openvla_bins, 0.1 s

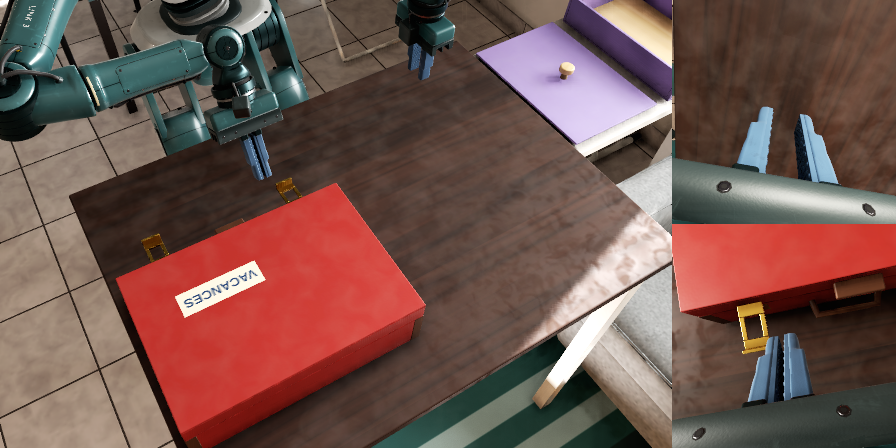R -124 -89 1041, 25 86 45, -86 41 -30, 3. L 156 -295 1186, 0 59 81, 53 68 -50, 22. Base. Camera 924, 0 -59 -81

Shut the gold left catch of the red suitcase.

134 126 132 129 127 128 0 128 128 128 128 128 128 51 128 128 128
